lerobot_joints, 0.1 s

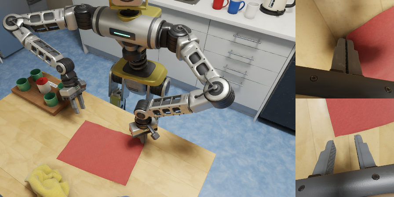R joints 87 59 -118 138 -130 52 -2, 318 -138 891, 24 31 -92, 97 0 26, 33. L joints 85 48 -122 123 -115 63 -53, 315 184 824, 0 0 -100, 71 -71 0, 1. Torso joints 447. Base. Camera 832 422 1691, -64 -27 -72, -40 92 1
{"right_j1.pos": 87.5, "right_j2.pos": 58.9, "right_j3.pos": -118.4, "right_j4.pos": 137.9, "right_j5.pos": -129.8, "right_j6.pos": 52.3, "right_j7.pos": -1.6, "right_grip.pos": 30, "left_j1.pos": 85.0, "left_j2.pos": 47.8, "left_j3.pos": -122.2, "left_j4.pos": 122.9, "left_j5.pos": -114.7, "left_j6.pos": 62.6, "left_j7.pos": -52.8, "left_grip.pos": 1, "t1.pos": 447.3, "forward.pos": 0.0, "left.pos": 0.0, "turn_left.pos": 0.0}

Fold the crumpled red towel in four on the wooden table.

{"right_j1.pos": 87.5, "right_j2.pos": 58.8, "right_j3.pos": -118.4, "right_j4.pos": 137.9, "right_j5.pos": -129.8, "right_j6.pos": 52.4, "right_j7.pos": -1.6, "right_grip.pos": 30, "left_j1.pos": 85.0, "left_j2.pos": 47.8, "left_j3.pos": -122.1, "left_j4.pos": 122.9, "left_j5.pos": -114.7, "left_j6.pos": 62.6, "left_j7.pos": -52.8, "left_grip.pos": 20, "t1.pos": 447.3, "forward.pos": -0.2, "left.pos": 0.0, "turn_left.pos": 0.0}
